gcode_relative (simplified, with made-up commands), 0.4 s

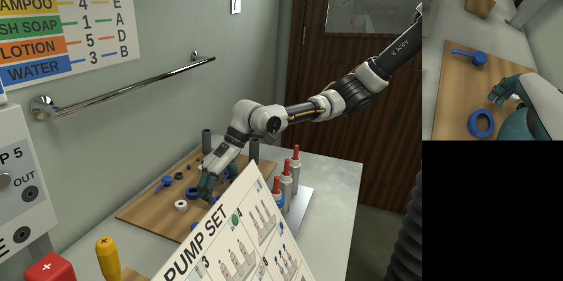R 492 -462 46, 0 1 -100, 100 -4 0, 64, tips 15 7 125, 24 85 126, 7 86 125, -10 40 66, -21 39 59. Base. Camera 891 59 515, -53 -73 -43, -81 59 -3

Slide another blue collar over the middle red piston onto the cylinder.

G91 G1 X-1.4 Y0.4 Z-14.9 A0.0 B0.0 C0.0 S55.1
M100 (thumb) 0.0 4.6 0.1
M100 (index) 0.0 -5.2 0.0
M100 (middle) 0.0 -7.7 0.0
